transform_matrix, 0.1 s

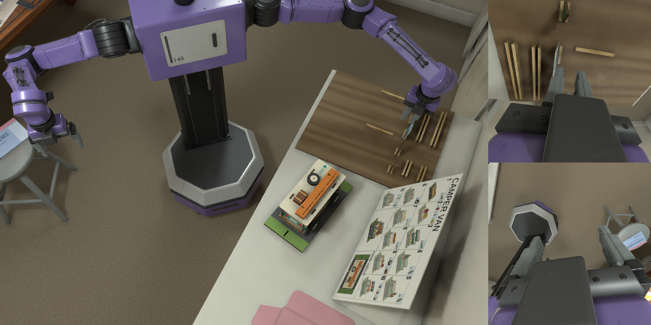R 330 -460 231, 0 0 -100, 0 -100 0, 94. L 454 637 111, -8 -8 -99, -67 -73 11, 22. Base. Camera 1124 -91 1298, -48 11 -87, 27 96 -3
right matrix: 1.000 0.002 0.001 0.330 0.002 -1.000 0.001 -0.460 0.001 -0.001 -1.000 0.231; gripper: 0.094
left matrix: 0.736 -0.672 -0.078 0.454 -0.677 -0.732 -0.083 0.637 -0.002 0.114 -0.993 0.111; gripper: 0.022
base: 0.000 0.000 0.000

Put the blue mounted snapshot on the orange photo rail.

left matrix: 0.730 -0.679 -0.079 0.462 -0.683 -0.726 -0.082 0.646 -0.002 0.114 -0.993 0.105
